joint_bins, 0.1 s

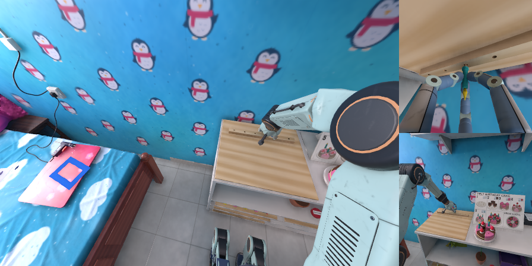R joints -3 24 102 -58 21 22, 602 -43 65, 51 -27 -82, 77 57 29, 8, tips 0 -13 146, 10 6 146, -11 6 145. Torso joints 149. Base. Camera 59 226 615, 63 14 -77, 21 -98 0

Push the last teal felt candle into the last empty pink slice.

131 121 128 147 133 110 0 128 128 128 128 128 128 128 128 128 128 128 128 128
